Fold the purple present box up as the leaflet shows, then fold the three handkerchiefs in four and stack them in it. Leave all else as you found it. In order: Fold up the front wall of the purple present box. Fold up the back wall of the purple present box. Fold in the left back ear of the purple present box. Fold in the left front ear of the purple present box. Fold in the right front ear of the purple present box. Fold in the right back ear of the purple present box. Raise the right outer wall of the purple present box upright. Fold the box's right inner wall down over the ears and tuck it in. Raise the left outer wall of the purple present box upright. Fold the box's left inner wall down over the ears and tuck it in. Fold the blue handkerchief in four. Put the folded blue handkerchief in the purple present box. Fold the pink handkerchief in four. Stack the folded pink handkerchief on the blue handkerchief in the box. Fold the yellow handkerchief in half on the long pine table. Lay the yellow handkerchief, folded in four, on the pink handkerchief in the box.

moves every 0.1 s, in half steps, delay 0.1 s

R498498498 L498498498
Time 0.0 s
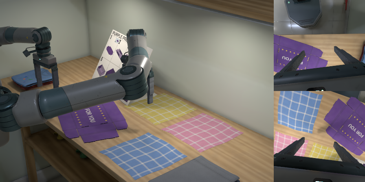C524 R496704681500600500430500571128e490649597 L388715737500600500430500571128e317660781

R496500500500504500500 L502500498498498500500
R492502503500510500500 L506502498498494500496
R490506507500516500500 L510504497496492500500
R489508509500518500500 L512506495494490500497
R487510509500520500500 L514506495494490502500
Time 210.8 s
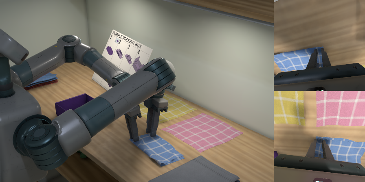C524 R508740666486599492548500412025e512641591 L491740656514599507452501588017e422654709

R502490494499500492500 L503490490500500494500
R504490494499500492509 L503490488499500490511
R504490496499500490500 L503490488
R504492496 L503492488499500492500
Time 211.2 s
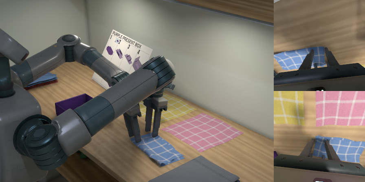C524 R509738665489599492547498412048e511639591 L492738655516598507452502588048e422654710

L503494492
hold
hold
hold
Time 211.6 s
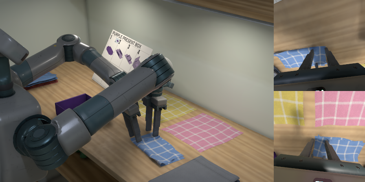C524 R509738665492599492547497412048e510637591 L492737654520598506452504588048e422653710

R502502496500500498508 L496504506502500500504
R506508494 L495510512
R506512494 L495514512
R504514496 L497514508
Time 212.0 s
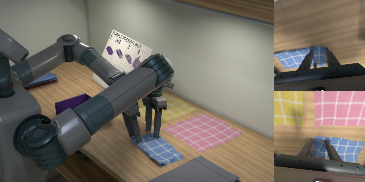C524 R510738664493599492547496412056e510637591 L492738655520598507452503588052e421654710

hold
R500506498 L500504500
hold
R498500498500498500492 L500500498500500498491
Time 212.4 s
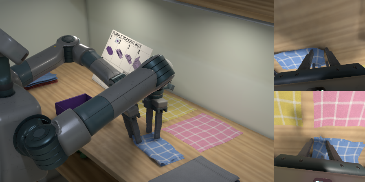C524 R510740664493599492547496412056e511638591 L492740656520598507452503588052e421655711

hold
R498500498500500500492
R498500498 L498500498500500500500
hold
hold
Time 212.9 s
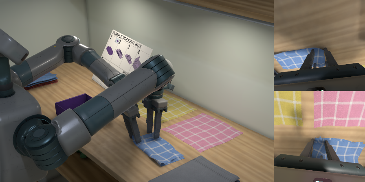C524 R510740664493599492548496412047e511638591 L492740656520598507452503588043e421655711

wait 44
R500500498500500500492 L498500498500500500491
hold
R500500498500500500497 L500500498
hold
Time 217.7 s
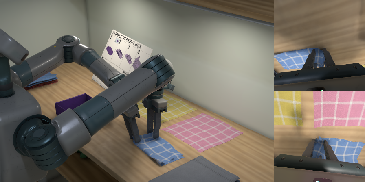C524 R510740664493599492547496412039e511638591 L492740656520598507453503588034e421655711

R498500498500500500492 L500500500500500500492
hold
R498500498500498500492 L500500500500500500490
hold
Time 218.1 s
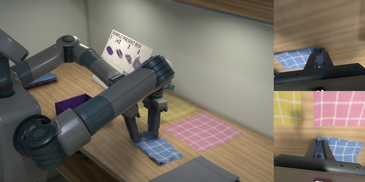C524 R510740664493599492547496412028e511638591 L492740656520598507453503588026e421655711

R498500498500500500497
hold
R500500498502500500492 L498500498500500500493
hold
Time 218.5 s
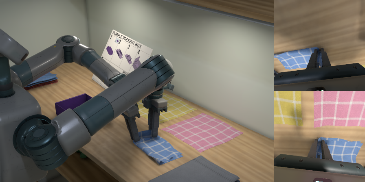C524 R510740664493599492548496412018e511638591 L492740656520598507453503588016e421655711

R500500498
R500500498500500500500
hold
R500500500500500500496 L500500500500500500494
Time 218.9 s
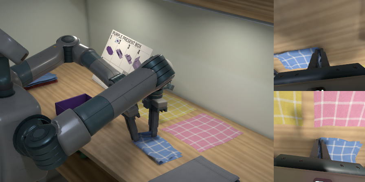C524 R510740664493599492548496412010e511638591 L492740656520598507453504588011e421655711

L500500500500500500494e502496498
R500500498500500500497
hold
hold
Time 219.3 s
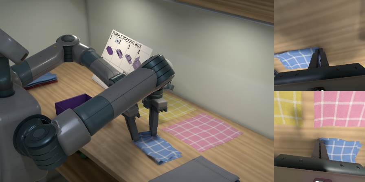C524 R510740664493599492548496412002e511638591 L492740656520598507453504588009e421654711

hold
R500492496 L500490496
R502482494 L501480492502498500500
R503472490 L503468488
R505464488502498502500 L505462484
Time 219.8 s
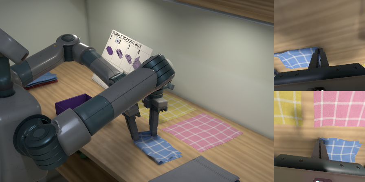C524 R510739664493599492548496412002e511638591 L492738656520598507452503588009e421653710

R507460483 L509460479502498502500
R508460477502496502500 L512458473502496502500
R514460469502496504500 L518458465504496502500
R519462459502494504500 L521460456504494502500
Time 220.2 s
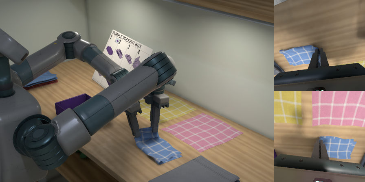C524 R511734662492599493549497413002e512635587 L493733653519598508451502587009e423650708

R523464450502494506500 L526466444504494502500
R526472444504492506500 L530472438506492502500
R530480438504492506500 L533480432506492504500
R532490436504492506500 L535488427506492504500
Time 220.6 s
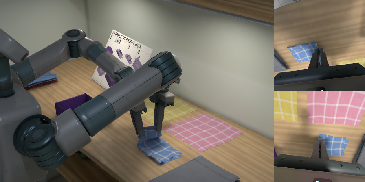C524 R515728654490599494552501415002e516631579 L498727644518598512448499585009e430646700

R532498434505492508500e530504438 L535500427506492504500
R530508436503492508500e528510442 L535508429506492502500
R528516440502492506500 L532516434504492502500
R526520444502492506500 L528522440504492502500
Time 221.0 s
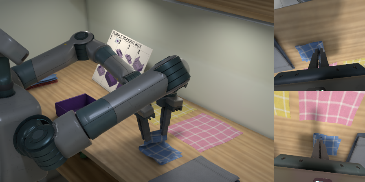C524 R521728644486599496556505417002e521631568 L504727633515598516444495583009e440645688

R521526452502492504500 L525526448504494502500
R517526461502494504500 L521530454504494502500
R512528469502496504500 L516530465
R508528477e519536479 L510530475
